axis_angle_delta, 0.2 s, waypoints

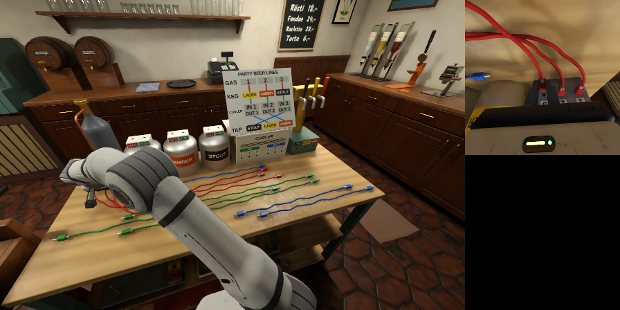R 604 504 858, 51 3 -86, -4 100 1, 15. Base. Camera 9 129 1396, 78 -20 -60, -24 -97 0

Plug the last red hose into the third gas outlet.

position: 0.4 0.0 0.0; rotation: 0.05 -0.70 -0.71 0.3; gripper: 0.0
base: 0.0 0.0 0.0
